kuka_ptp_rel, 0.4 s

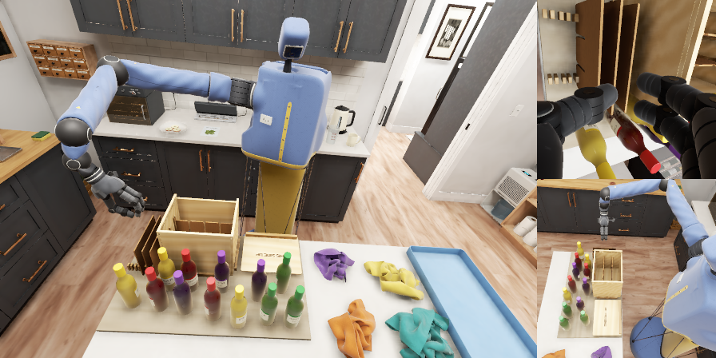R joints 109 54 -117 91 -70 38 16, 759 -365 299, -18 45 -88, -34 81 48, 17, tips 0 -20 177, 15 19 178, -15 19 178. Torso joints 855. Base. Camera 1250 305 1016, -77 -22 -59, -34 94 9

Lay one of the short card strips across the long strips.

PTP_REL {A1 -4.57, A2 0.30, A3 -1.08, A4 -0.42, A5 5.77, A6 -2.09, A7 2.52}
GRIP(16.6)
